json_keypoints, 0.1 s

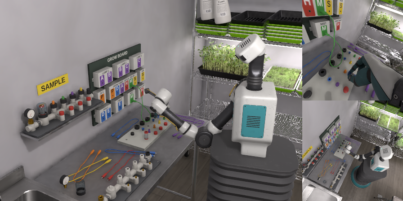R 518 -282 124, 34 -4 -94, -10 -99 0, 0, tips 15 36 124, 16 57 126, 6 44 68, -10 41 60, -22 40 54. Base. Camera 92 1377 975, 24 -88 -40, -96 -27 0
{"arm": {"points": [476.9, -277.1, 236.8, 518.7, -271.8, 124.0, 516.6, -291.6, 124.0], "thumb": [15.3, 36.1, 124.3], "index": [15.9, 57.0, 125.6], "middle": [6.4, 43.8, 67.7], "ring": [-9.8, 41.0, 59.6], "little": [-21.7, 40.1, 54.0]}, "base": [0.0, 0.0, 0.000]}

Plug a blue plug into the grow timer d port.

{"arm": {"points": [477.0, -277.3, 236.7, 518.8, -271.9, 123.9, 516.7, -291.9, 124.0], "thumb": [15.5, 42.0, 122.6], "index": [16.5, 51.2, 123.8], "middle": [6.4, 43.8, 67.0], "little": [-21.3, 40.5, 53.6]}, "base": [-0.1, 0.3, 0.000]}
